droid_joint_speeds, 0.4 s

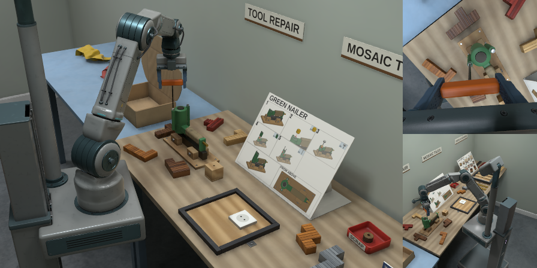R joints -37 29 22 83 -11 70 -16, 401 431 269, 0 0 -100, 97 -25 0, 83. Torso joints 560. Base. Camera -5 -1241 980, 26 84 -48, 95 -30 0

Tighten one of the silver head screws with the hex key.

[0.28, 0.07, 0.42, 0.00, -0.22, 0.05, -1.86, 0.33, 0.000, 0.000, 0.000, 0.000]
